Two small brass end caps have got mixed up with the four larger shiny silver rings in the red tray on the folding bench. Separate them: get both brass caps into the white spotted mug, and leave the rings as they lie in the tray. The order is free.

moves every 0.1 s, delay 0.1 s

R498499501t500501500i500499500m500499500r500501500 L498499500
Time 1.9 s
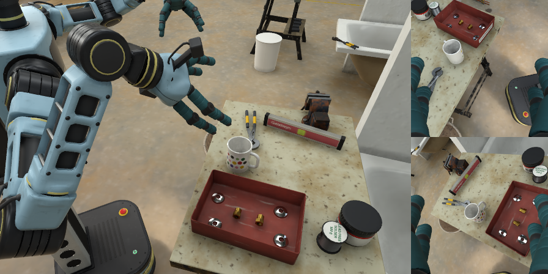C542 R499575362568559543520542411112t519434631i519566631m481566631r481434631e425603310 L477588481519563425402504478112t519566631i519434631m481434631r481566631e401592533

R500503501t500512500i500488500m500488500r500512500
R503508501499502500500
R508519501497504501500t500511500i500489500m500489500r500511500 L499500501
R514532502495506501500t500510499i500490499m500490499r500510499
R520545503493508502500t500511500i500490500m500490500r500510500
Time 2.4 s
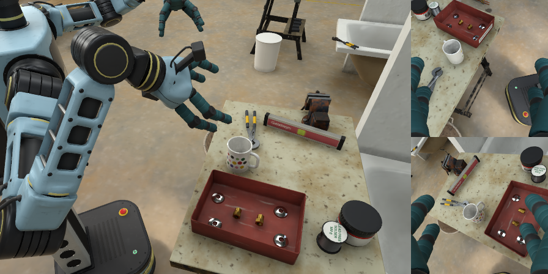C542 R501578362569560540517540410091t519447631i519554632m481554632r481446632e424604310 L477588481519563425402504478112t519566631i519434631m481434631r481566631e401592533

R524554503492510502500t500511500i500489500m500489500r500511500
R526559503492511503500t500512500i500489500m500489500r500511500
R526561503491511502500t500511500i500489500m500489500r500511500
R526562504491511502500t500505500i500491500m500491500r500510500e501489497
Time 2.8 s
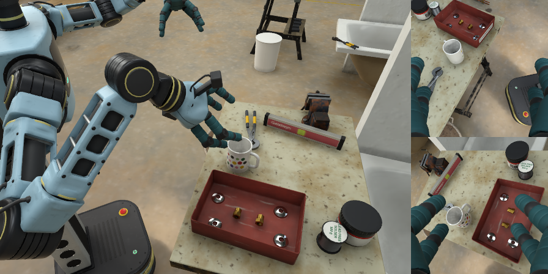C542 R510596363570566528506533406065t519460631i519542631m481542631r481458631e421605310 L477588481519563425402504478112t519566631i519434631m481434631r481566631e401592533

R525562504491511502500t500504500i500496500m500496500r500504500e507484497
R524562504491511502500
R524563503491511502500t500508499i500491499m500491499r500508499
R523564503491511503500t500501500i500498500m500498500r500502500e529480504
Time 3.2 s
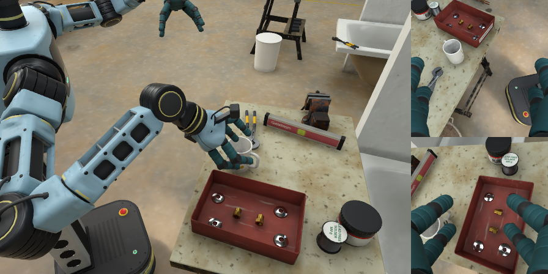C542 R519617363571570512493523403054t519466631i519536631m481536631r481464631e425599309 L477588481519563425402504478112t519566631i519434631m481434631r481566631e401592533

R523564503491511503500t500499500
R522564503491511502500i500502500m500502500r500498500
R521564503491511502500
R520564502491511502500
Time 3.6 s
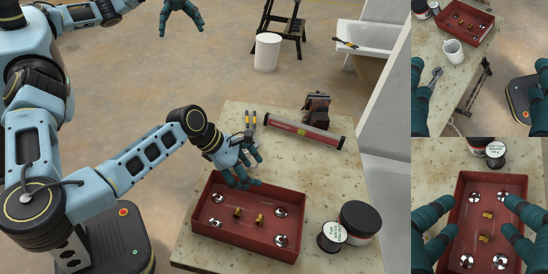C542 R527638364569573496480513403051t519466631i519534631m481534631r481466631e438589312 L477588481519563425402504478112t519566631i519434631m481434631r481566631e401592533

R519562501491511502500e571436555
R517556501492510502500e567448565
R514548501493508502500e557466568
R510537502495506501500e540483555
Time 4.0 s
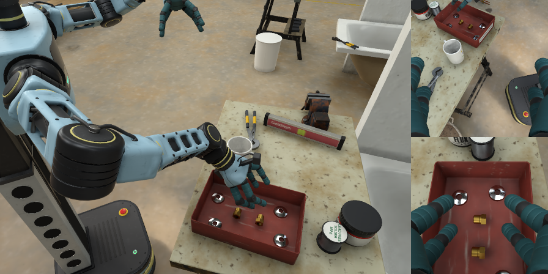C542 R533659364565573481469503405052t519466631i519534631m481534631r481466631e459572330 L477588481519563425402504478112t519566631i519434631m481434631r481566631e401592533

R506526502e526493540 L497499500
R502514501499501500500e514498523
R500507500e507499512
hold
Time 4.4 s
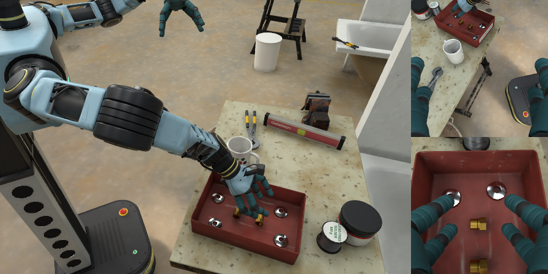C542 R536668364564573476465500406052t519466631i519534631m481534631r481466631e466570339 L477588481519563425402504478112t519566631i519434631m481434631r481566631e401592533

hold
hold
hold
hold
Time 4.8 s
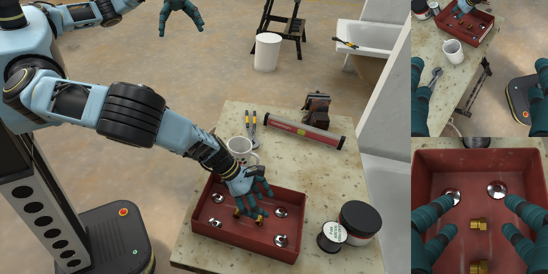C542 R536668364564573476465500406052t519466631i519534631m481534631r481466631e466570340 L477588481519563425402504478112t519566631i519434631m481434631r481566631e401592533

hold
R498498500
R498497500
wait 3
R499500500 L498500500
R499505500e501506502 L498505500e501506499
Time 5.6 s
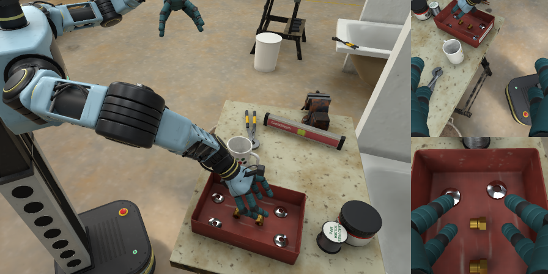C542 R536668364564573476465500406052t519466631i519534631m481534631r481466631e466570340 L477588481519563425402504478112t519566631i519434631m481434631r481566631e401592533

R498513500e501514502 L498514500e501515499
R498522500e501523502 L499523501e501523499
R499529500e502529503 L499530500e500528499
R499530500e503530504 L499531500e500529500
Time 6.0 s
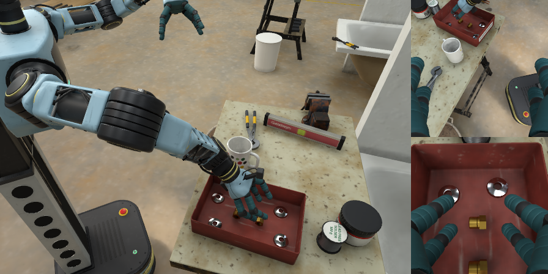C542 R535674364564573476465500406052t519466631i519534631m481534631r481466631e466576340 L477594481519563425402504478112t519566631i519434631m481434631r481566631e401598533

R499528500e502529503 L498529500e500528500
R498522501e499525500 L498522500e502525499
Re499517499 L498513500
R499505500
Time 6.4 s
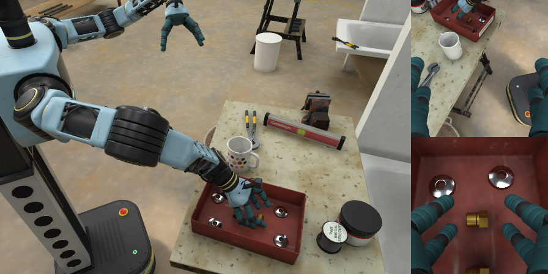C542 R535682365564573476465500406052t519466631i519534631m481534631r481466631e466584340 L477602481519563425402504478112t519566631i519434631m481434631r481566631e401606533

hold
hold
hold
hold
R504500500t500505500i500495500m500495500r500505500
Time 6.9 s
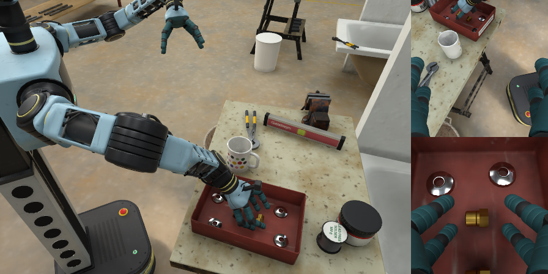C542 R536683364564573476465500406052t519466631i519534631m481534631r481466631e466585340 L477603481519563425402504478112t519566631i519434631m481434631r481566631e401607533

R508502499t500511500i500489500m500489500r500511500e505499510
R510503499t500512500i500488500m500488500r500512500e507500513
R508504499t500512500i500488500m500488500r500512500
Rt500502499i500497499m500497499r500503499
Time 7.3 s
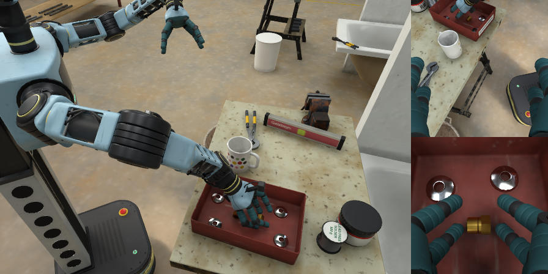C542 R539684364564573476465500406027t519479631i519522631m481522631r481478631e468585342 L477603481519563425402504478112t519566631i519434631m481434631r481566631e401606533

Rt500506498i500490497m500490497r500510497
Rt500502499i500498499m500497499r500503499
Rt500507499i500491498m500490498r500510498
Rt500509498i500487496m500484495r500516495
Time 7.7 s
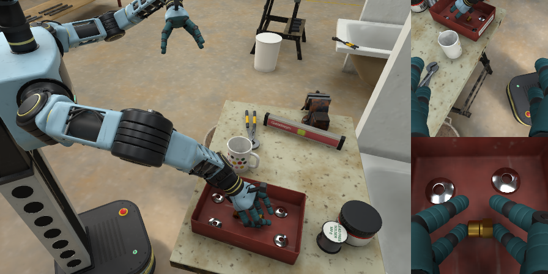C542 R539684364564573476465500406019t519482630i519517630m481521631r481479631e468585343 L477603481519563425402504478112t519566631i519434631m481434631r481566631e401607533

Rt500511497i500483494m500480493r500520493
Rt500508497i500487495
R499499500t500504498i500493497
Rt500500499i500499499m500482493r500518493
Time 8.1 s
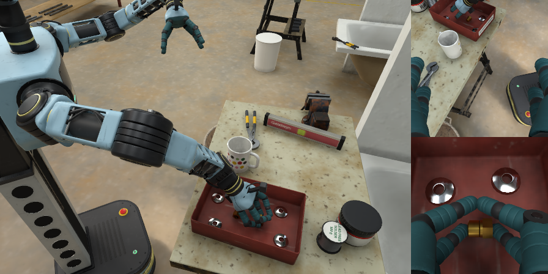C542 R539684364564573476465500406000t519491627i519505626m481520631r481480631e468585343 L477603481519563425402504478112t519566631i519434631m481434631r481566631e401606533

Rt500492504i500512506m500496501r500504501
hold
Ri500511505m500495500r500505500
Rm500493499r500507499
Rm500492498
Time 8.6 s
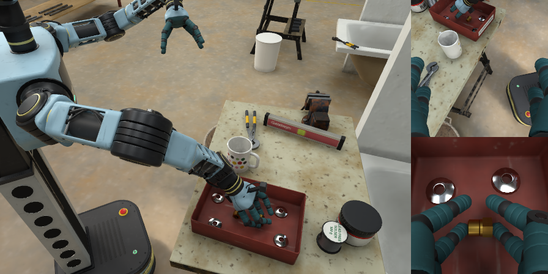C542 R539684364564573476465500406016t519484631i519516631m481521632r481479632e468585343 L477603481519563425402504478112t519566631i519434631m481434631r481566631e401606533

R500497500t500503499i500496499r500508498
R499491500t500507497i500490496m500486495r500513495
R499479501t500511496i500483493m500480492r500520492
R498464503500499500500t500511495i500482492m500476490r500524490
R498450507500496500500t500507497i500488494
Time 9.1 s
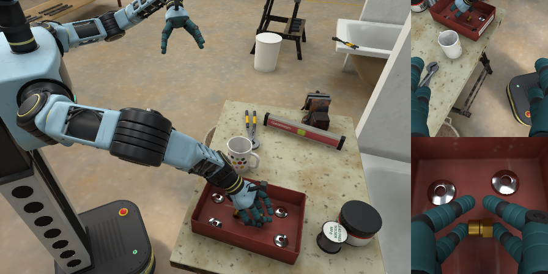C542 R539680364564573476465500406000t519491628i519506627m481520632r481480632e466582341 L477603481519563425402503478112t519566631i519434631m481434631r481566631e401607533

R497442513500491500500t500494503i500510504m500494499r500506499
R496440523500487500500m500493499r500507499
R495443533500485500500t500494503m500492499r500508499
R493450543500484500500m500490498r500510498
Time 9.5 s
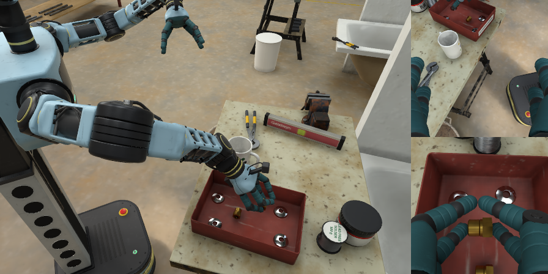C542 R538662369566574483475500403007t519488631i519511630m481521633r481479632e459573335 L477603481519563425402504478112t519566631i519434631m481434631r481566631e401607533

R492458552499484500500i500502501m500489497r500511497
R491468558499484500500m500488497r500512497
R490477563500484500500m500487496r500513496
R489487566500483500500m500485496r500514496
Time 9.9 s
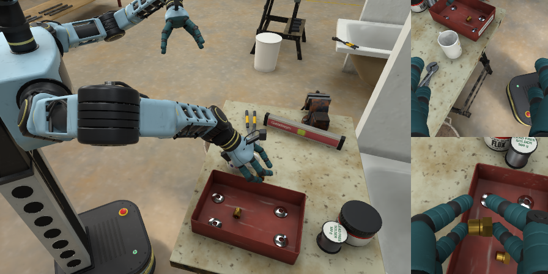C542 R536649389568573496495500400012t519486631i519514631m481520633r481480633e459566341 L477603481519563425402504478112t519566631i519434631m481434631r481566631e401606533

R489494567501483500500m500484495r500515495e514499528
R489502566501483500500r500516495e517509525
R489509564501484501500m500483494r500517494e519515526
R490514557501485500500m500482493r500518493e518514528
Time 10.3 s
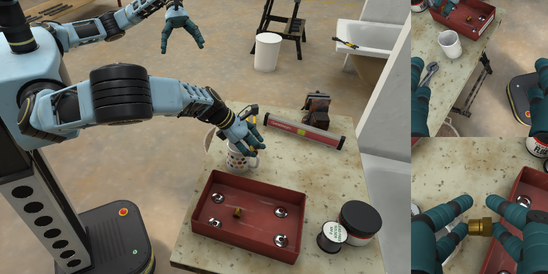C542 R534648408567574507511499401012t519486631i519514631m481520633r481480633e464567350 L477603481519563425402504478112t519566631i519434631m481434631r481566631e401607533

R492518548501487500500m500481493r500519493e516514527
R493519535501490500500m500480492r500520492
R495517523m500479492r500521492
R497512512m500478491r500522491
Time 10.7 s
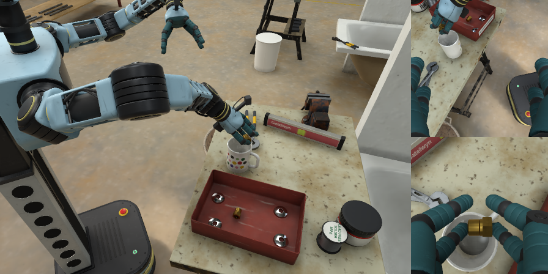C542 R532654424565574516524500403012t519486631i519514631m481520633r481480633e469570357 L477603481519563425402504478112t519566631i519434631m481434631r481566631e401607533

R498506505m500477490r500523491
Rr500524490
Rm500476489r500525490
Rm500475489r500526489
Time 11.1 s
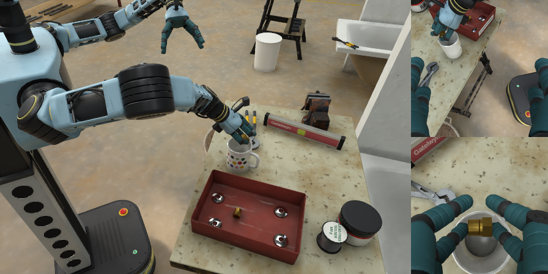C542 R531656426565574518526500403012t519486631i519514631m481519632r481480633e469571359 L477603481519563425402504478112t519566631i519434631m481434631r481566631e401607533

Rm500474488r500527488
R499500499m500473488
R497507498m500473487r500528487
R494513497m500472487r500529487
R494516497m500471486r500530486
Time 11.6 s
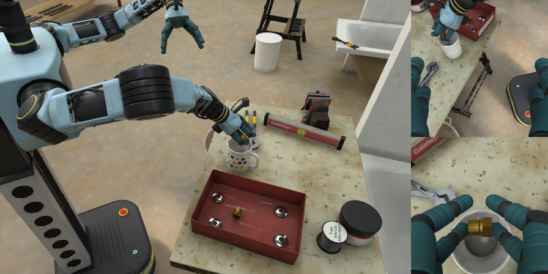C542 R531658425565574518526500403012t519486631i519514631m481519632r481480633e470572359 L477603481519563425402504478112t519566631i519434631m481434631r481566631e401607533

R495515497m500470486r500531485
R497510498m500470485
Rm500469484r500532484
Rm500468484r500533483
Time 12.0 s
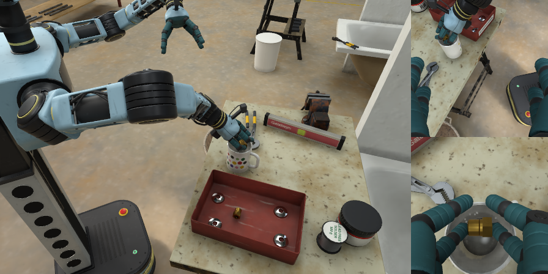C542 R530662425565574518526500403012t519486631i519514631m481519632r481480632e471574359 L477603481519563425402504478112t519566631i519434631m481434631r481566631e401607533

Rm500467483r500534482
hold
Rm500466482r500535481
Rt500488500i500512500m500477486r500524485
Rt500487500i500513500m500479486r500522486
R499499500m500480487r500520487
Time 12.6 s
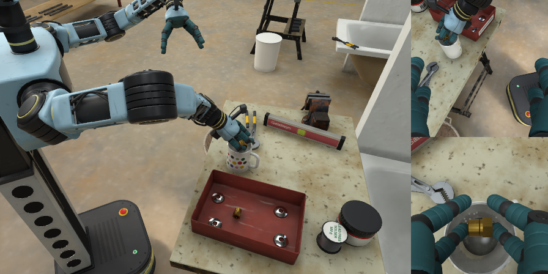C542 R530662425565574518526500403028t519478631i519521631m481520631r481481630e471575359 L477603481519563425402504478112t519566631i519434631m481434631r481566631e401607533

Rm500481489r500519489
Rm500482491r500518491
Rm500484492r500516492
Rm500485493r500515493
Rm500486494r500514494
Rm500487496r500513496
Rm500488497r500512497
Rm500489497r500510497
Rm500490498r500509498
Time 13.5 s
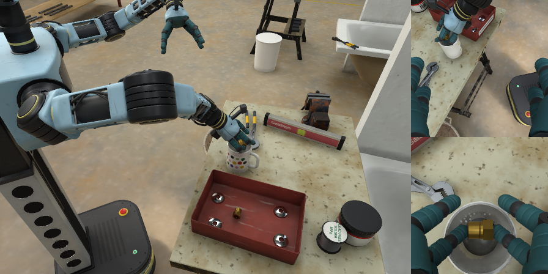C542 R530662425565574518526500403038t519473631i519527631m481520629r481480629e471575359 L477603481519563425402504478112t519566631i519434631m481434631r481566631e401607533

Rt500498500i500502500m500493499r500506499
Rm500494499r500505499
Rt500499500i500501500m500496500r500504500
Rm500497500r500502500
Rm500499500r500501500
Rm500500501r500499500
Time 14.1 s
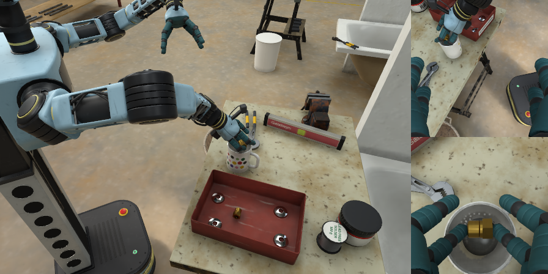C542 R530662425565574518526500403041t519471631i519528631m481521630r481479630e471575359 L477603481519563425402504478112t519566631i519434631m481434631r481566631e401607533

Rm500502500r500498500
Rm500503501r500497501
Rm500504500r500496501
Rm500505501r500495501
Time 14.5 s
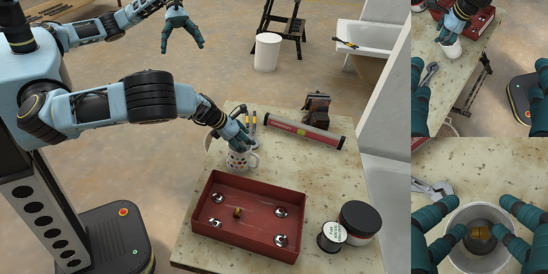C542 R530662425565574518526500403041t519471631i519528631m481523631r481476631e471575359 L477603481519563425402504478112t519566631i519434631m481434631r481566631e401607533

Rm500505501
R499496500r500497500
R499491499m500502500r500498500
R498480496500502500500
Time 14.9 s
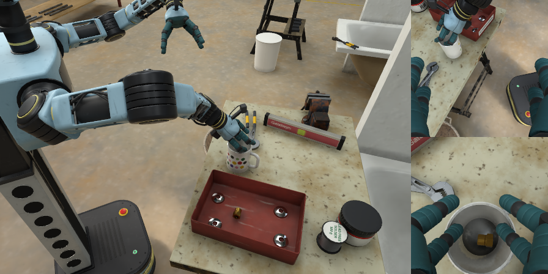C542 R530661425565574518526500403041t519471631i519528631m481528631r481472631e470574359 L477603481519563425402504478112t519566631i519434631m481434631r481566631e401607533

R498466492500505500500
R496459481500509500500t500499500i500501500m500502500r500499500
R494460466500513500500 L498499500
R491471452499516501500m500501500r500499500
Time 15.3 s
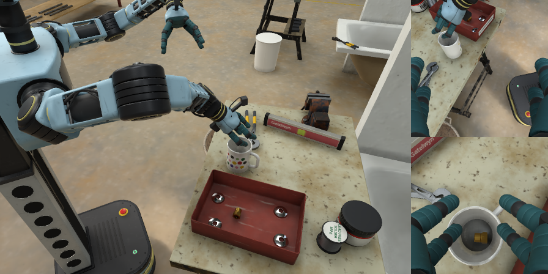C542 R529650420566574513518501402042t519471631i519529631m481529631r481471631e466568353 L477603481519563425402504478112t519566631i519434631m481434631r481566631e401607533

R490485441499518501500
R489500437499518501500
R489512436500519501500
R489521438499519501500
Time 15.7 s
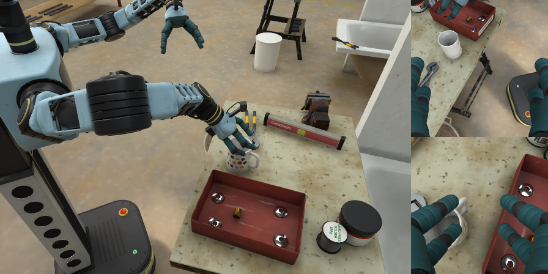C542 R526647400567574500499501400043t519471631i519529631m481529631r481471631e460568340 L477603481519563425402504478112t519566631i519434631m481434631r481566631e401607533

R489527440499519501500
R489534444499518501500
R490538448499518501500
R491541456499517501500
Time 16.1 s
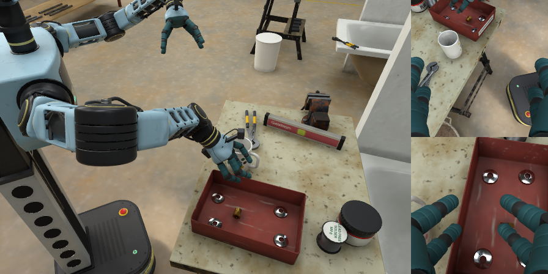C542 R523658381564575486478500402043t519471631i519529631m481529631r481471631e457575331 L477603481519563425402504478112t519566631i519434631m481434631r481566631e401607533

R493539466499515501500
R495532477499511500500
R496523486500506500500
R497514492
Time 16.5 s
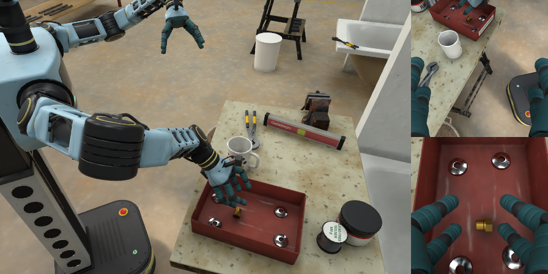C542 R521669372561575477465500406043t519471631i519529631m481529631r481471631e459580331 L477603481519563425402504478112t519566631i519434631m481434631r481566631e401607533

R498507496
hold
hold
hold
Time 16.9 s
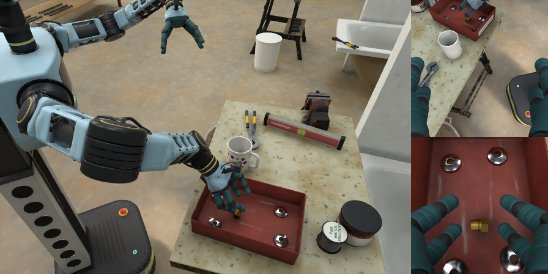C542 R521671371561576477465500406043t519471631i519529631m481529631r481471631e459581331 L477603481519563425402504478112t519566631i519434631m481434631r481566631e401607533

hold
R500504500t500502500i500497500m500497500r500503500
R502510499t500507498i500490498m500490498r500510498
R504519499t500503499i500496499m500496499r500504499
R505525499t500508499i500489498m500489498r500511498
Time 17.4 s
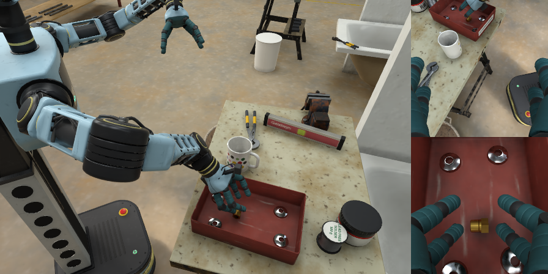C542 R522674370561575477465500406032t519475630i519524630m481524630r481477630e460582333 L477603481519563425402504478112t519566631i519434631m481434631r481566631e401607533

R504527499t500498501i500503501m500503501r500497501e515507519
R502524499t500503501i500498501m500497501r500502501e514503520
R500517500t500503501i500498501m500498501r500502501e512499520
R498511500e508498514
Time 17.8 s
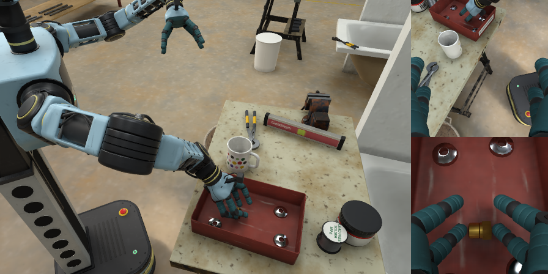C542 R523683370561576477465500406028t519478631i519522631m481522631r481478631e465583339 L477603481519563425402504478112t519566631i519434631m481434631r481566631e401607533

Rt500505500i500496500m500501500r500504500e505498510
Rt500501500i500499500m500498500r500502500
R499501500t500504498i500494498m500491497r500508498
Rt500508497i500487496m500483495r500514495
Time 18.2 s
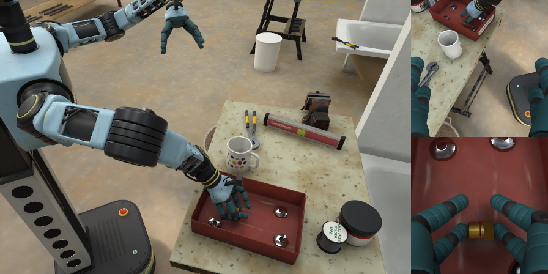C542 R523684370561575477465500406021t519482631i519518631m481522631r481480631e466582341 L477603481519563425402504478112t519566631i519434631m481434631r481566631e401607533

Rt500511495i500483493m500479492r500519492
R499499500
Rt500504498i500493496
Rt500501500i500498499r500518493
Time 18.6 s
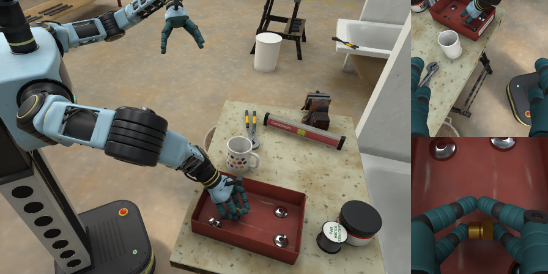C542 R523684370561576477465500406000t519491627i519504625m481520631r481481630e466582341 L477603481519563425402504478112t519566631i519434631m481434631r481566631e401607533

Rt500495502i500507503m500489497r500509497
Rt500492503i500512505m500496499r500503499
R499496500t500494503i500509504m500493498r500506499
R499489500t500501500i500499500m500486496r500513496
R499476501500499500500t500508497i500489495m500480492r500519493
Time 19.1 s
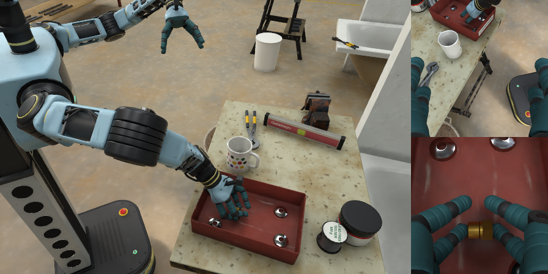C542 R523683370561576477465500406012t519485630i519513629m481520631r481480631e466582340 L477603481519563425402504478112t519566631i519434631m481434631r481566631e401607533

R500460503500498500500
R500446509500494500500r500519493
R501438515500489499500t500501500i500497499
R502437525500485499500t500498501i500502501m500485495r500515495
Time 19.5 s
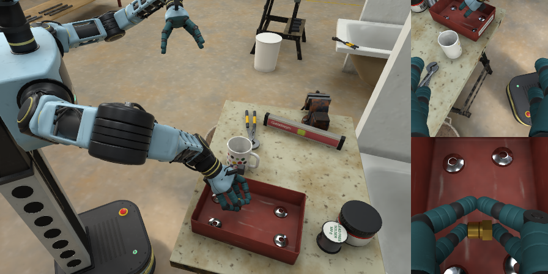C542 R523668372562576481470500404000t519491627i519504625m481519631r481480631e459574335 L477603481519563425402504478112t519566631i519434631m481434631r481566631e401607533

R504441536500482499500t500492503i500511505m500495499r500505499
R506449548499482499500t500494502i500509503m500493498r500507498
R507460557499482499500t500500499i500501500m500486495r500514495
R508472564500482499500t500507497i500491495m500480492r500520492
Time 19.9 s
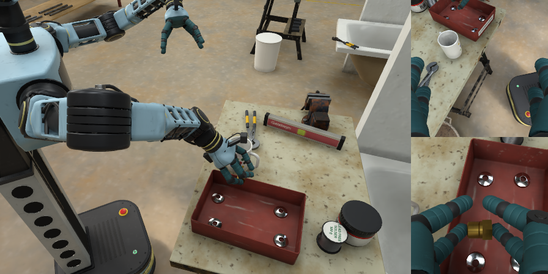C542 R526651386566575493490500401010t519485629i519512629m481520631r481479631e456566337 L477603481519563425402504478112t519566631i519434631m481434631r481566631e401607533

R508483568500481499500e517494532
R507493570501481499500t500504499i500493497e522507532
R507503569501481499500r500519493e525515532
R506512563501482499500t500498501i500502502m500485495r500515495e524517534
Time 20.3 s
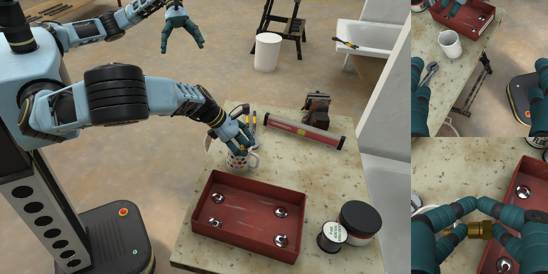C542 R529648409566575506510499401000t519491627i519505625m481520631r481480631e462565348 L477603481519563425402504478112t519566631i519434631m481434631r481566631e401607533

R505519553501484499500t500492503i500511505m500495499r500505499
R503521539501488499500t500492503i500512505m500496499r500504499
R502518525t500498500i500504501m500489496r500511496
R501513513t500506497i500492496m500482493r500518493
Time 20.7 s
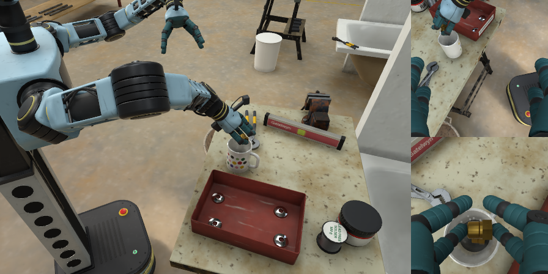C542 R531654424565574516524499403014t519484630i519514629m481520631r481479631e468570357 L477603481519563425402504478112t519566631i519434631m481434631r481566631e401607533

Rt500508496i500488494m500480492r500520492
Rt500506498i500490496r500519493
Ri500495498
Ri500498500
